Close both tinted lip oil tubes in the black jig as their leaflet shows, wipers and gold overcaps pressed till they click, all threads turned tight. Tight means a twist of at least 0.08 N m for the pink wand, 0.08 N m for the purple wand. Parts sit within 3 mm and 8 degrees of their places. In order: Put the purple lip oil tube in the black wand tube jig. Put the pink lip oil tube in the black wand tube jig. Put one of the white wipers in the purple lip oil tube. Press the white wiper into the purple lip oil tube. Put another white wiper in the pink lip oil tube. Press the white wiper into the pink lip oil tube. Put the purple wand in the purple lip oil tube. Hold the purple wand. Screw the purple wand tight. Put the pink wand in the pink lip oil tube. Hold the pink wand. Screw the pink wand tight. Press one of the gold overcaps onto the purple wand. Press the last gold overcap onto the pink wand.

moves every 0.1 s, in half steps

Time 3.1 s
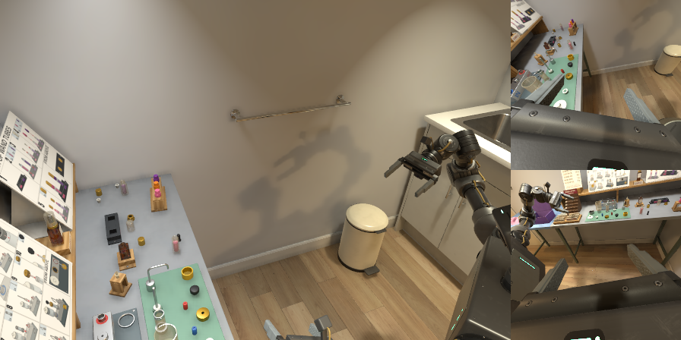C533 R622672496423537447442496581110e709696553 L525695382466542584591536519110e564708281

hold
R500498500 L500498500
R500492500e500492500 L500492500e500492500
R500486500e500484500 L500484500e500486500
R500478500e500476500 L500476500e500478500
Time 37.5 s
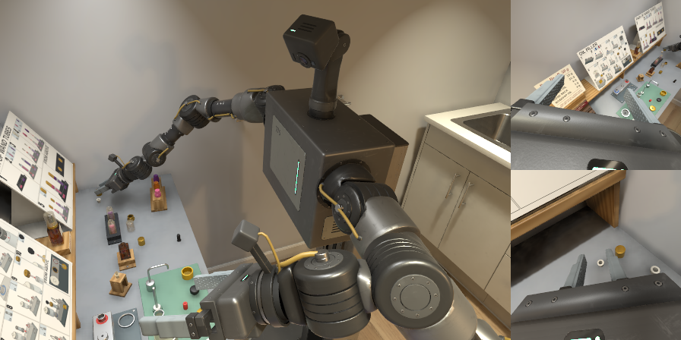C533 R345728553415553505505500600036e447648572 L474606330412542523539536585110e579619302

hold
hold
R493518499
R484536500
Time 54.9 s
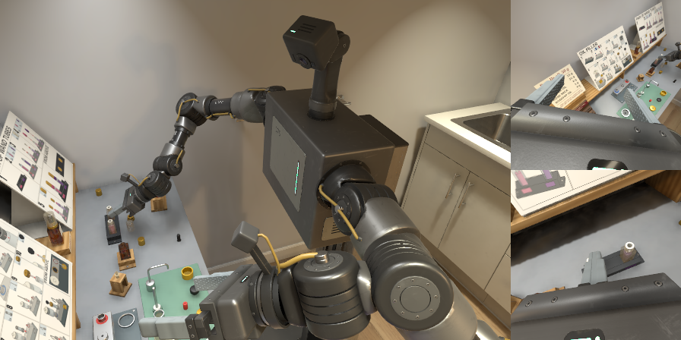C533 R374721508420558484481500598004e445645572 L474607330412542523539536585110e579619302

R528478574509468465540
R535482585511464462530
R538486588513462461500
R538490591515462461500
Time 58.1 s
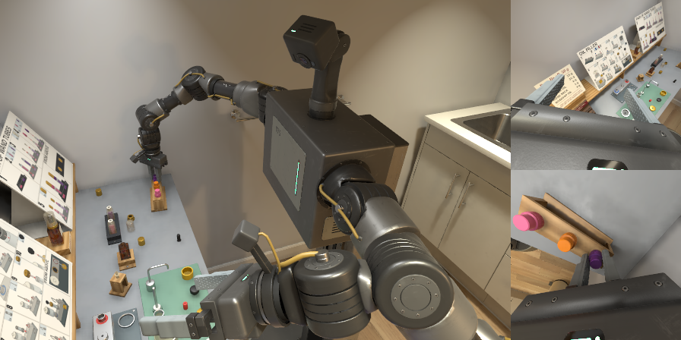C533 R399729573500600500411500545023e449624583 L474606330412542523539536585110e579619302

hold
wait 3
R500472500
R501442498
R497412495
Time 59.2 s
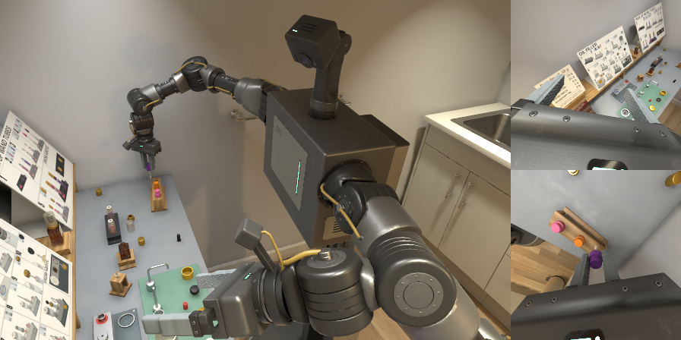C533 R394710565500600500406500535023e447614581 L475606331412542523539536585110e579619302

R434500399500460500500e434496417
R437500401500460500500
R442498405500462500500
R442498405500462500500
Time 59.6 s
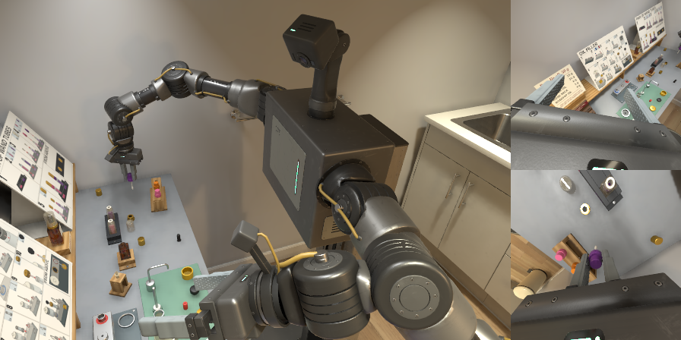C533 R381710545500600500400500508023e434614563 L474607330412542523539536585110e579619302

R439498405500462500500
R442500411500464500500
R449502422500468500500
R463506442499478502500
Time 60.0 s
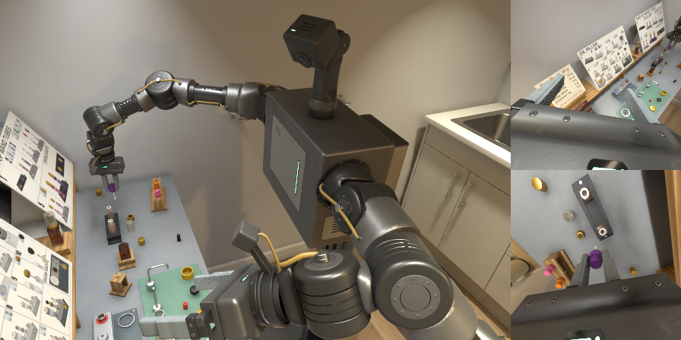C533 R371710529501600500401501486023e425616541 L474607330412542523539536585110e579619302

R477510465500486503500
R490508487
hold
hold
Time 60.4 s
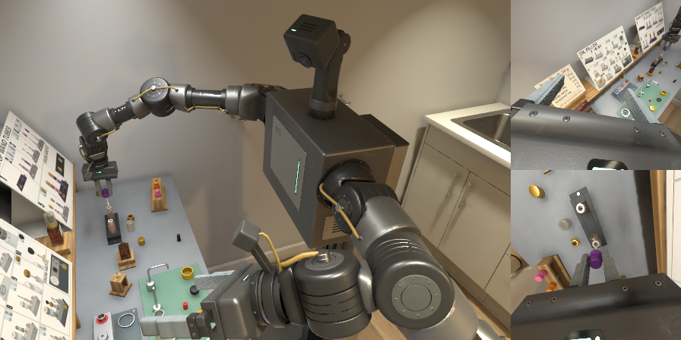C533 R367711523500600501403500477023e424618534 L474606330412542523539536585110e579619302

R500500500
hold
R501504498
R500512497498500499500
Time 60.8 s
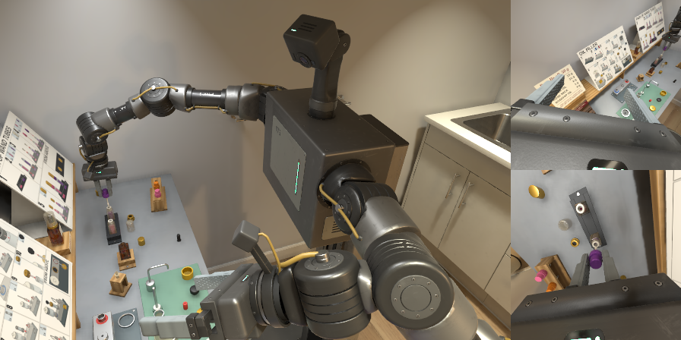C533 R367711522500600500403500477023e424618534 L474607330412542523539536585110e579619302

R498524499
R500536500
R500544500
R500548500
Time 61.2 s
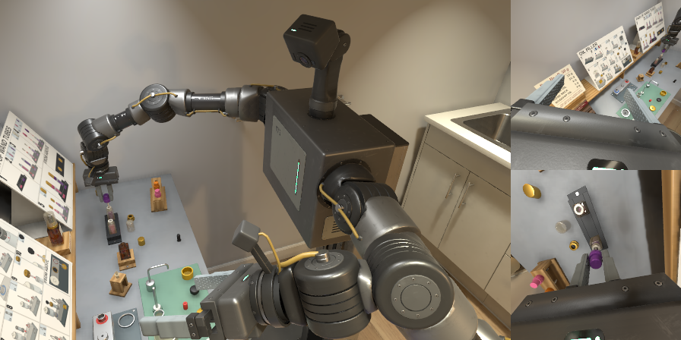C533 R367718522500600500403500477023e424623531 L474607330412542523539536585110e579619302

R500544500
R500536500
R500524500
R500516500
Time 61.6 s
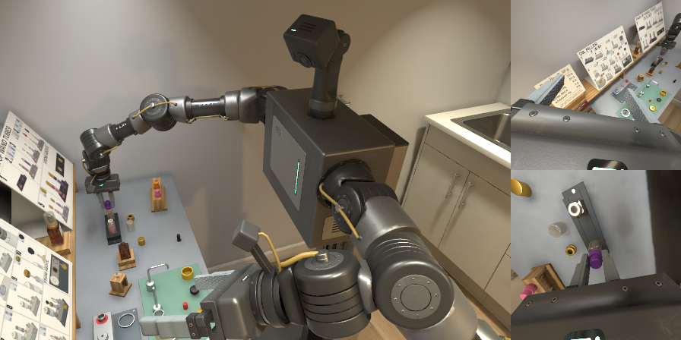C533 R367725522500600500403500477023e424629528 L474606330412542523539536585110e579619302

R498508499500524500500
R500502500500570500500
R500502500502606501500
R500502500500618500500
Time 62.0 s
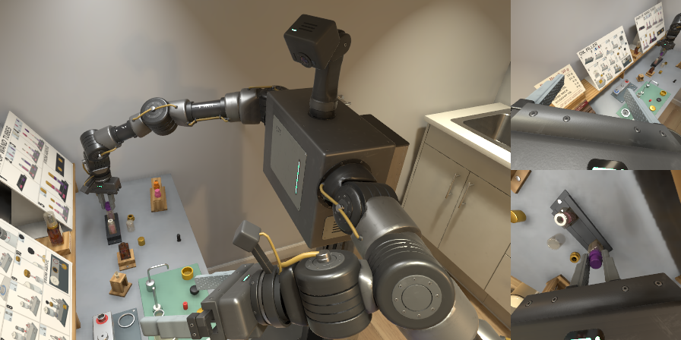C533 R367726522500600500402500517023e424632526 L475606330412542523539536585110e579619302

R500502500500620500500
R500502500500620500500
R500502500500620500500e502520473
R500502500500618500500e500510487
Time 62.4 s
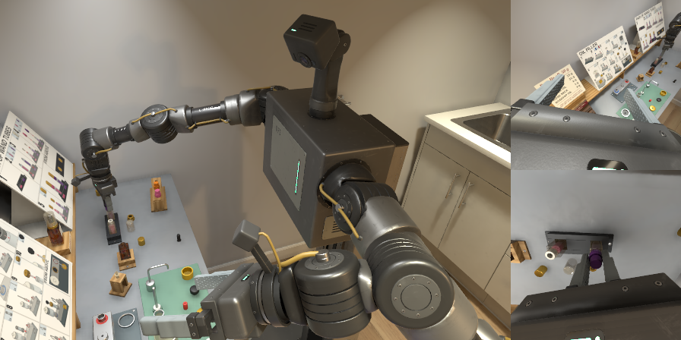C533 R367726522500600500447500585023e425637521 L475606330412542523539536585110e579619302

R500502500500620500500e500502497
R500502500500620500500e500500497
R501502498500620500500e500502497
R501502498500620500500e498502499
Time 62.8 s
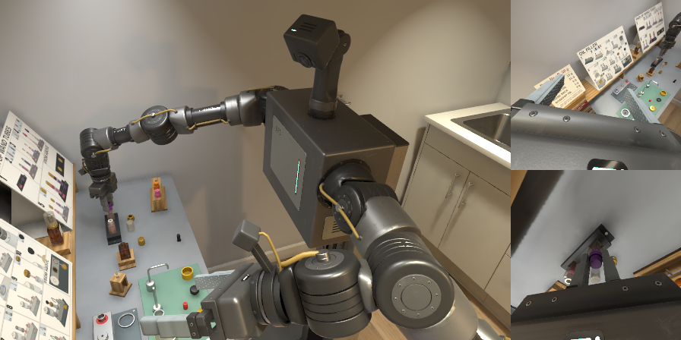C533 R367726522500600500527500596023e425637521 L475606330412542523539536585110e579619302

R501502498498620499500e499500502
R500502500498620499500e499498502
R501502498500620500500e500502497
R501502498500620500500e500502500
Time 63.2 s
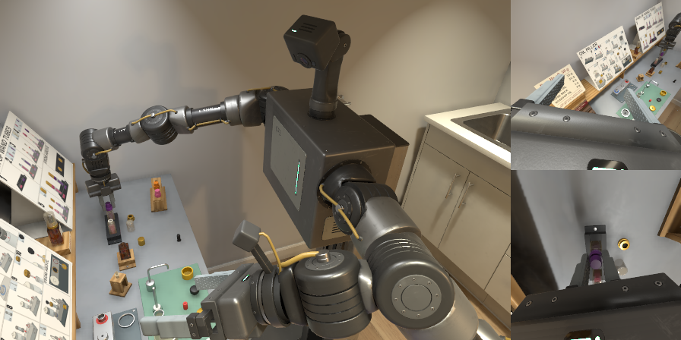C533 R367726522500600500584500554023e425637521 L475606330412542523539536585110e579619302

R500502500500618500500e500500500
R500502500500620500500e500500500
R498502499500620500500e500500500
R498502499500620500500e501500498
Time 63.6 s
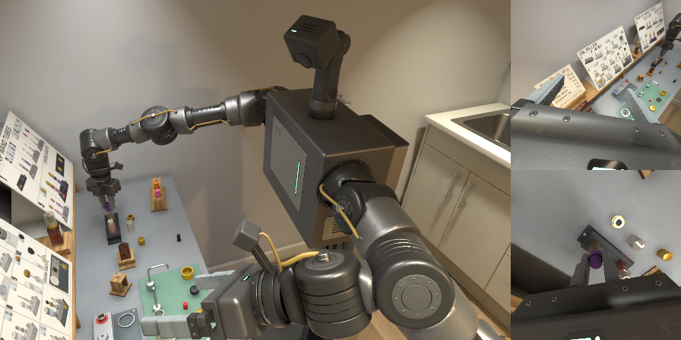C533 R367726522500600500593500464023e425637521 L475606330412542523539536585110e579619302

R500502500500620500500e500500500
R500502500499620502500e500504500
R500502500499620502500e500504500
R500502500500620500500e500500500
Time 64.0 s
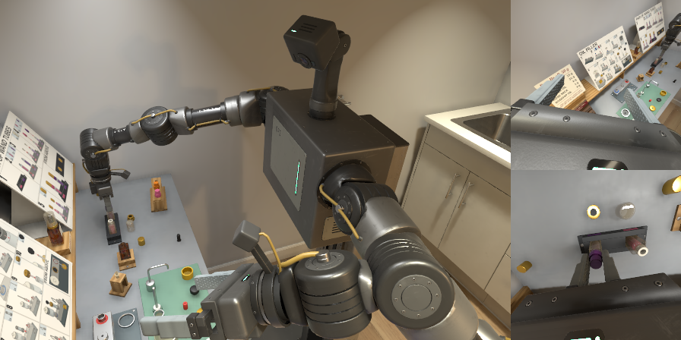C533 R367726522500600500536500407023e425637521 L475606330412542523539536585110e579619302

R498502499500620500500e500498500
R498502499500620500500e503502497
R500502500500594500500
R500502500500552500500e501504496
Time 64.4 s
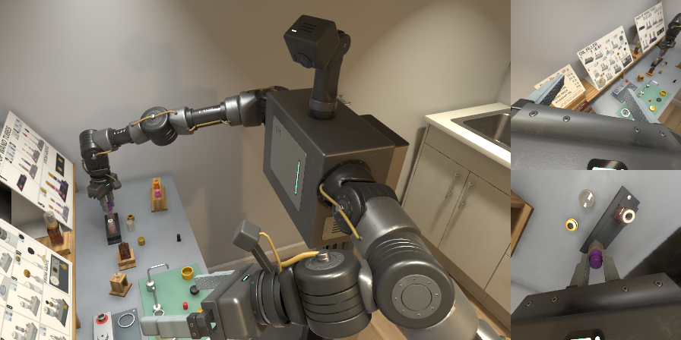C533 R367727522500600501460501408023e425638519 L475606330412542523539536585110e579619302

hold
hold
hold
R500502500497498500510
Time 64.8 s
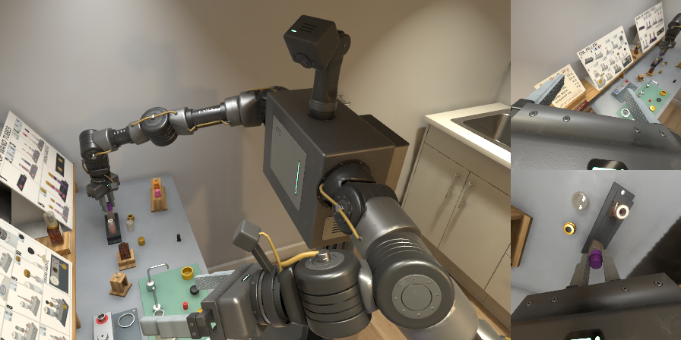C533 R367727522500600501453501412023e425638520 L475606330412542523539536585110e579619302

hold
R500500500500500500500
hold
hold
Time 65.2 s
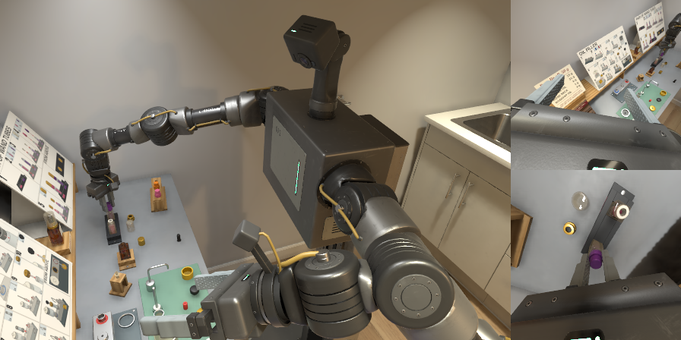C533 R367727522500600500454500411023e425637520 L474606330412542523539536585110e579619302

hold
hold
hold
hold
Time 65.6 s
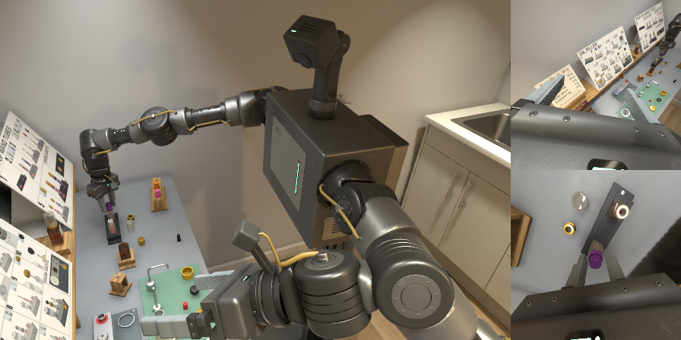C533 R367727522500600500454500411033e425637520 L474606330412542523539536585110e579619302

hold
R500500500500476500500
R500500500500434500500e499498504
R500500500500400500500
R500500500500388500500
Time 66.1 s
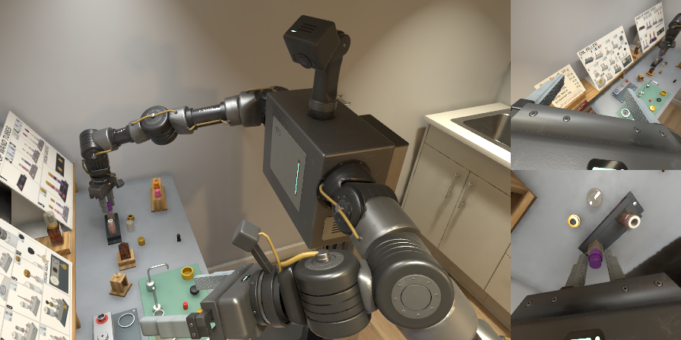C533 R367727522500600500490500400033e425637522 L474606330412542523539536585110e579619302

R499498502500386500500
R500500503500386500500
R500500500498388499500
R500500500498386499500
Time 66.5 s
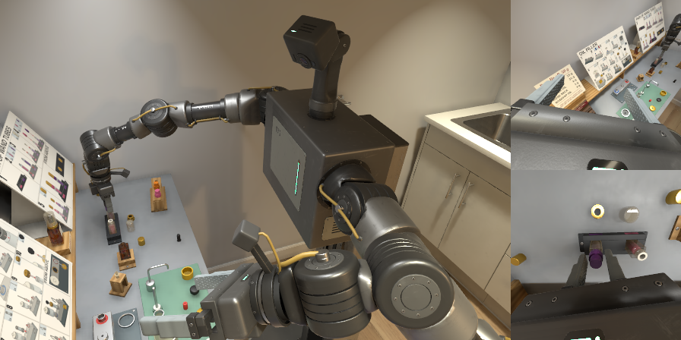C533 R367727522500600500563500423033e424633526 L474606330412542523539536585110e579619302

R500500500500386500500e499486507
R500500500500388500500e500490506
R500500500500386500500e502496501
R500500500500386500500e500500500
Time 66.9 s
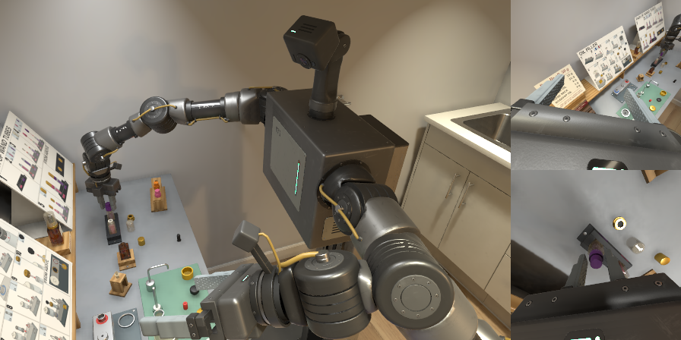C533 R367727522501600500600500491033e424631527 L474607330412542523539536585110e579619302

R500498500499386502500e500502506
R502500501500386500500
R500500500500386500500e503500500
R501500498500386500500e498502499
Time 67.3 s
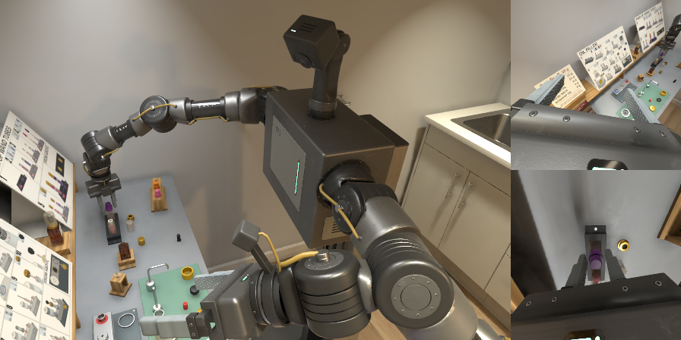C533 R367727522500600500576500565033e424630527 L474606330412542523539536585110e579619302

R500500500500410500500
R500500500500452500500
R500500500500486500500
hold
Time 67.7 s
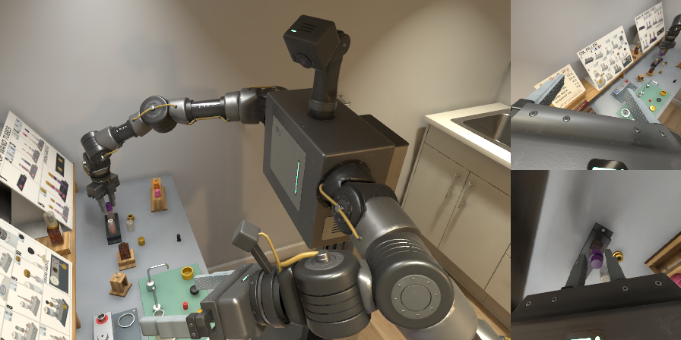C533 R367727522500600500544500590033e424630527 L474606330412542523539536585110e579619302

R500500500500500500467
hold
R500500500
hold
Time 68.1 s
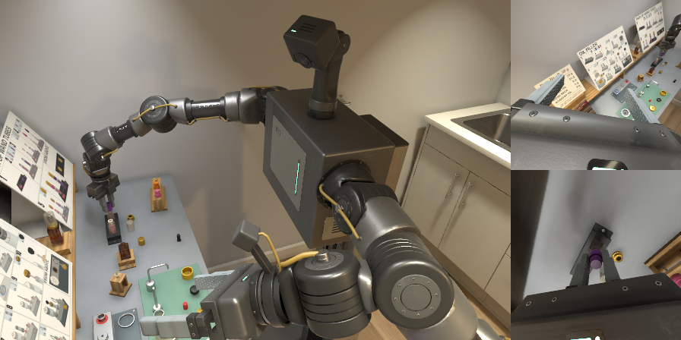C533 R367727522500600500544500590023e424630527 L474606330412542523539536585110e579619302

R500500500500524500500
R500500500500566500500
R500500500500600500500
R500500500500614500500
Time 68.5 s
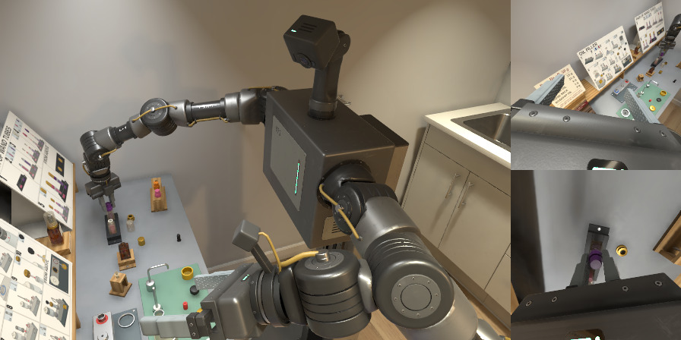C533 R367727522500600500575500567023e424633526 L474606330412542523539536585110e579619302

R500500500500614500500
R500500500500614500500
R500500500500614500500e501514480
R500500500500614500500e501504493
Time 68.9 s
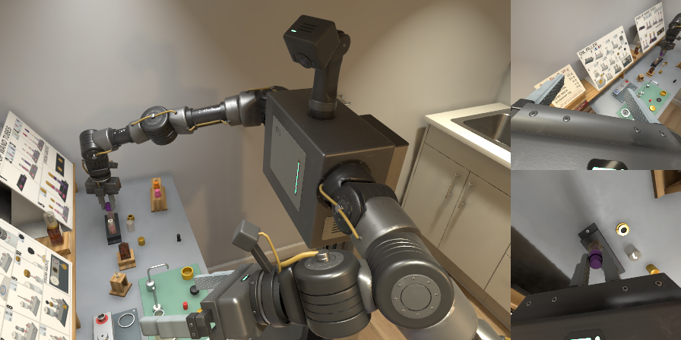C533 R367727522500600500600500493023e425637521 L474607330412542523539536585110e579619302

R500500500500614500500e500500500
R500500500500614500500e500500497
R500500500500614500500e500500500
R500500500500614500500e500500503
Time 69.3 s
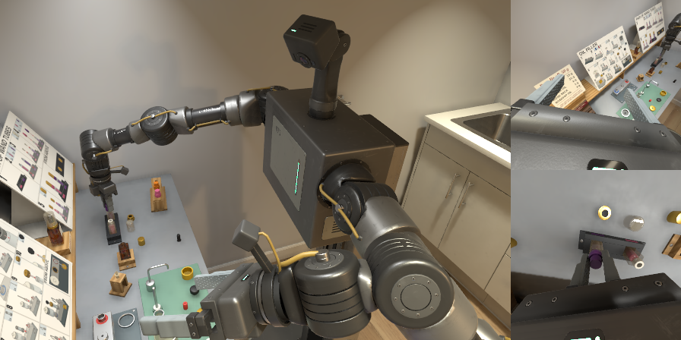C533 R367727522500600500565500424023e425637520 L474606330412542523539536585110e579619302

R500500500500614500500e499500502
R500500500500614500500e500500500
R501500498500614500500e498500499
R501500498500616500500e500502494
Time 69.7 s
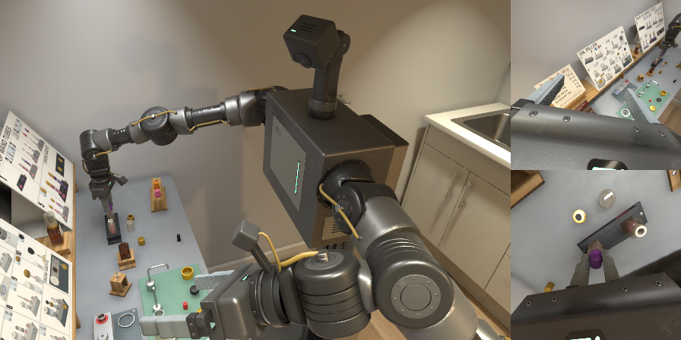C533 R367727522500600500502500400023e425637520 L474606330412542523539536585110e579619302

R500500500500616500500
R500500500500614500500e503510479
R500500500500590500500
R500500500500548500500
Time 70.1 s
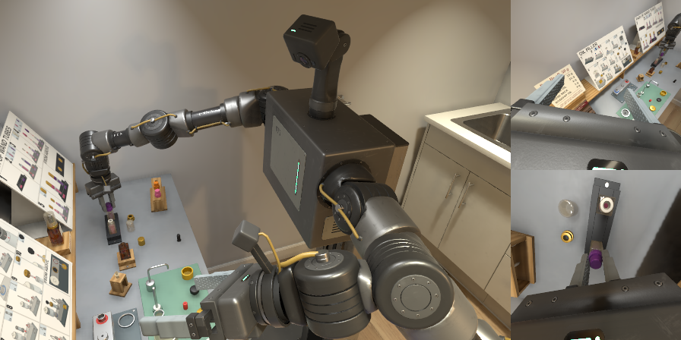C533 R367727522500600501426501433023e426639517 L474607330412542523539536585110e579619302

hold
hold
hold
R500500500500500500510
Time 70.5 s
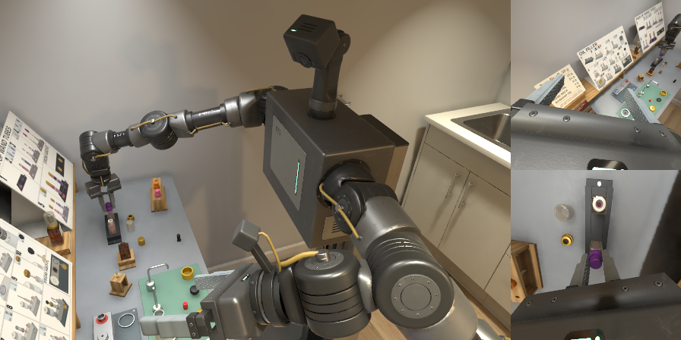C533 R367727522500600500422500438023e426639517 L474606330412542523539536585110e579619302

hold
hold
R500498500
R500498500500492500500
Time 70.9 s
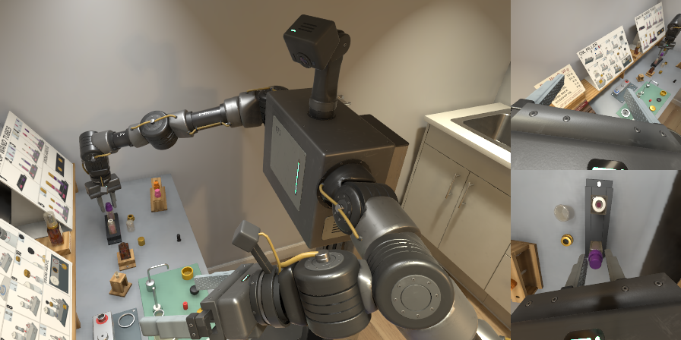C533 R367727522500600500422500437033e426639517 L474606330412542523539536585110e579619302

R500500500500458500500
R500500500500418500500
R500500500499396502500
R500500500497390500500
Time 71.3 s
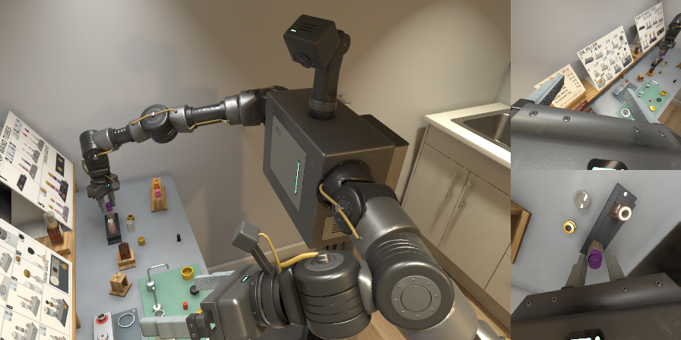C533 R367727522500600500467500406033e425636522 L474607330412542523539536585110e579619302

R500500500498390499500
R500500500500390500500e496476520
R501498498500392500500
R502498501500390500500
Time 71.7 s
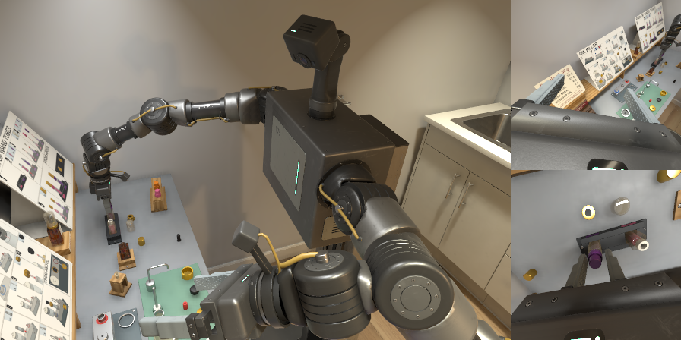C533 R367727522500600500533500406033e424632527 L474607330412542523539536585110e579619302

R502500501500390500500e497494503
R500500503500392500500e498502499
R498500499500390500500e498502496
R500500500500390500500e500502500
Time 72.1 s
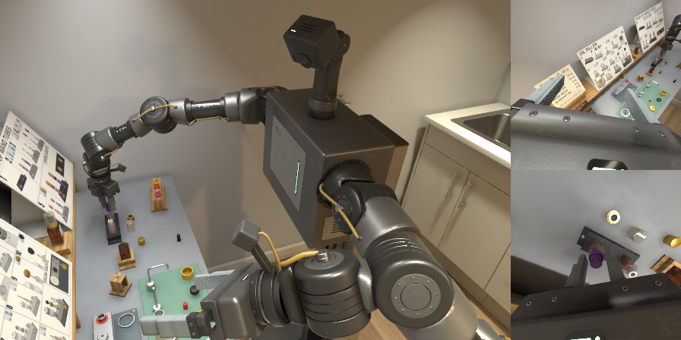C533 R367727522500600500589500455033e424631527 L474606330412542523539536585110e579619302

R500500500500390500500e500500500
R502500501500390500500e500502500
R500500500500390500500e501500498
R500500500500390500500e500500500
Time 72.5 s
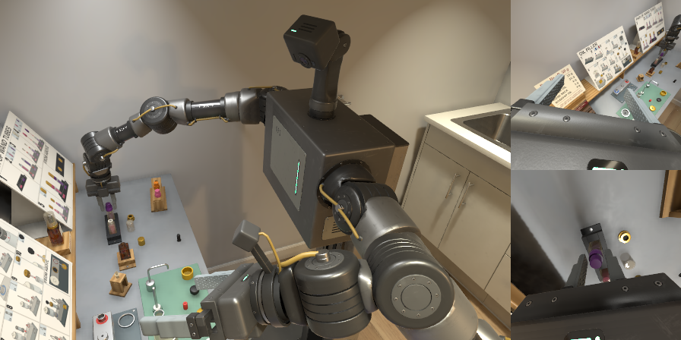C533 R367727522500600500596500529033e424631527 L474606330412542523539536585110e579619302

R500500500500390500500e500500500
R500500500500390500500e500502500
R502500501500392500500e499502502
R500500500500396500500
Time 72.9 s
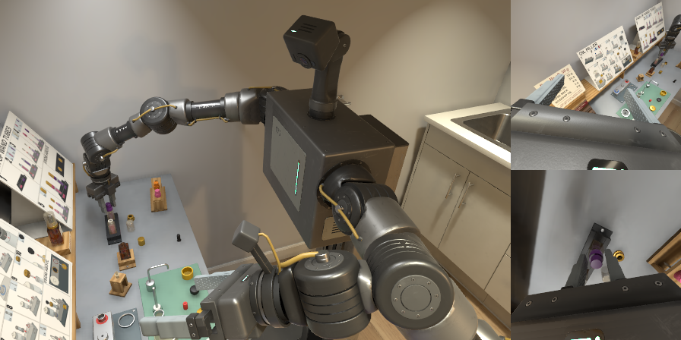C533 R367727522500600500541500591033e424631527 L474607330412542523539536585110e579619302

R500498500500432500500
R500500500498472499500
hold
R500500500500500500467
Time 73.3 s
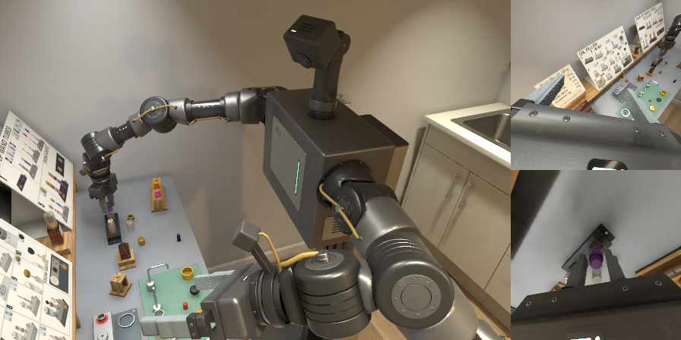C533 R367727522501600500520500598033e424630527 L474606330412542523539536585110e579619302

hold
hold
hold
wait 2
R500500500500508500500
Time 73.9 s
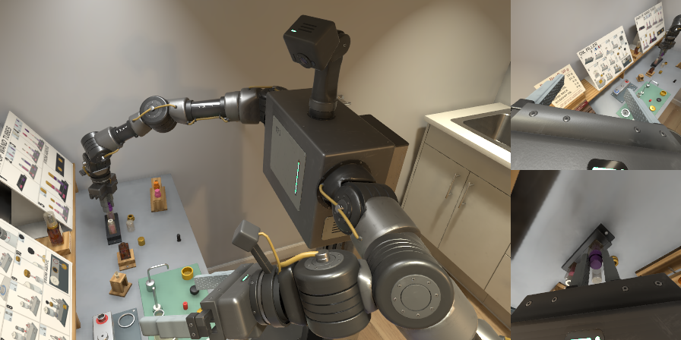C533 R367727522500600500520500598023e424630527 L474606330412542523539536585110e579619302

R500500500500542500500
R500500500500582500500
R500500500500606500500e504528483
R500500500500612500500
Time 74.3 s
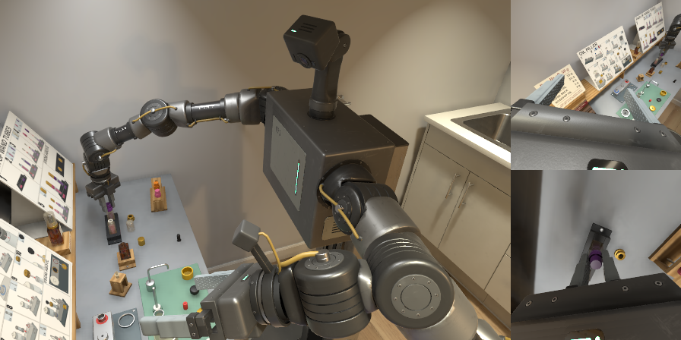C533 R367727522500600500563500578023e425634525 L474606330412542523539536585110e579619302

R500500500500610500500
R500500500502610501500
R500500500502610501500e502508486
R500500500500612500500e501502496
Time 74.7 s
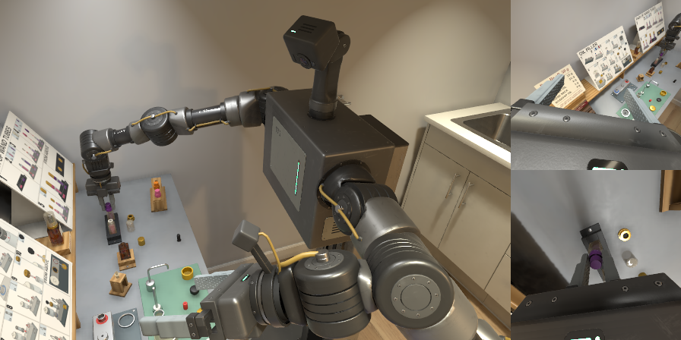C533 R367727522500600500599500512023e425638520 L474606330412542523539536585110e579619302

R500500500500610500500e500498500
R500500500500610500500e500500500
R500500500500612500500e500500500
R500500500500612500500e500502497
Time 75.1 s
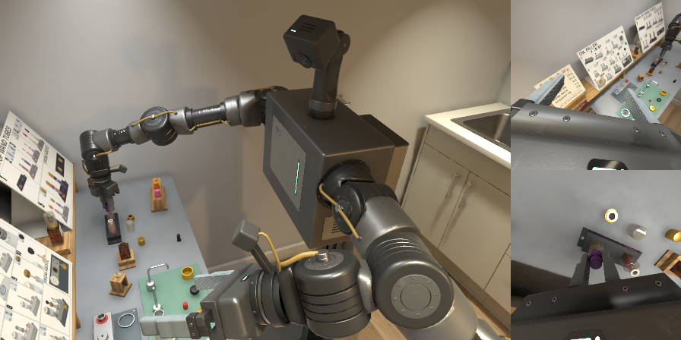C533 R367727522500600500580500440023e425638520 L474607330412542523539536585110e579619302

R500500500500612500500
R500500500500610500500e500506487
R501500498500612500500e501502496
R501500498500610500500e500500500
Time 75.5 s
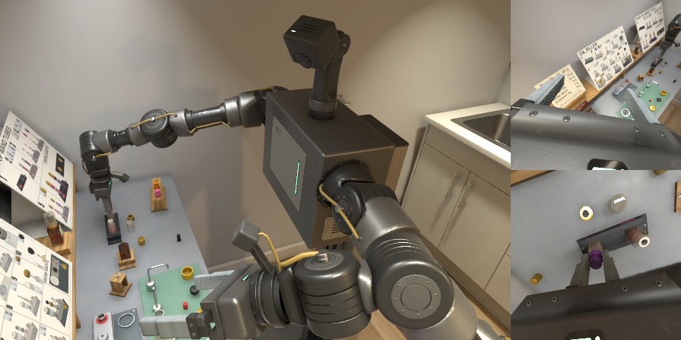C533 R367727522500600500515500401023e425638518 L474606330412542523539536585110e579619302

R500500500499610502500e500502497
R500500500499610502500
R500500500500598500500e501502496
R498500499500578500500
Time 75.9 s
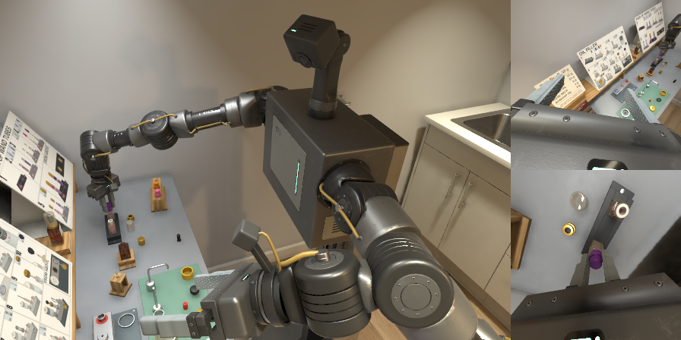C533 R367727522500600500445500416023e426639517 L474606330412542523539536585110e579619302

R498500499500562500500e500500500
R498500499499546502500
R500500500500526500500
hold
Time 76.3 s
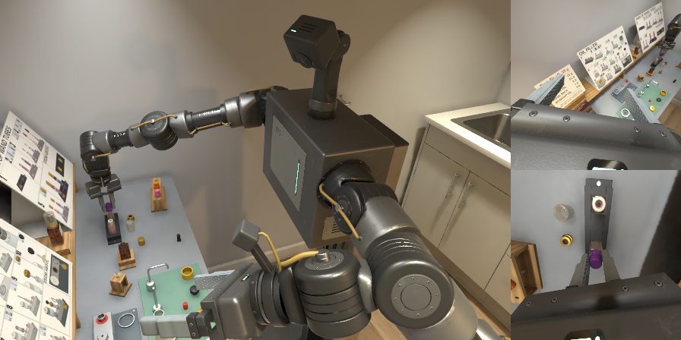C533 R367727522500600500421500439023e426640516 L474606330412542523539536585110e579619302

hold
hold
R500500500500502500515
hold
